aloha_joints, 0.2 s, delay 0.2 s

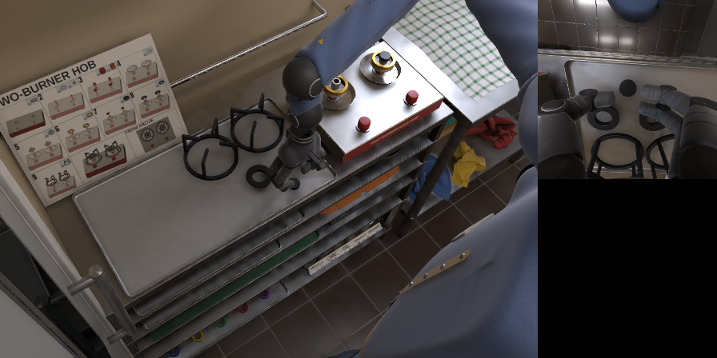R joints 93 37 -118 123 -67 -12 94, 578 -158 46, 0 0 -100, 20 98 0, 35, tips 0 -29 158, 15 28 160, -15 27 161. Torso joints 837. Base. Camera 143 457 1229, 34 -40 -85, -71 -70 4
[1.623, 0.638, -2.055, 2.138, -1.163, -0.205, 1.645, 0.23, 0.000, -0.029, 0.158, 0.015, 0.028, 0.160, -0.015, 0.027, 0.161, 0.837, 0.000, 0.000, 0.000]

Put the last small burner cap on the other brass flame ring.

[1.613, 0.638, -2.057, 2.132, -1.156, -0.216, 1.637, 0.23, 0.000, -0.029, 0.159, 0.015, 0.028, 0.160, -0.015, 0.027, 0.160, 0.837, 0.000, 0.000, 0.000]
